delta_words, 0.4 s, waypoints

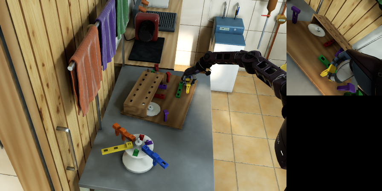R 278 1007 1299, 0 100 0, -99 0 16, 21, tips 13 23 104, 20 57 105, 6 57 105, -8 34 52, -17 34 47. Base. Camera 1093, 1 65 76, 100 -2 0

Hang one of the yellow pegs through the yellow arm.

R up 76 tipaway 0 close 15t501514496i499492498m499493498r500500497l500500498 B500500500
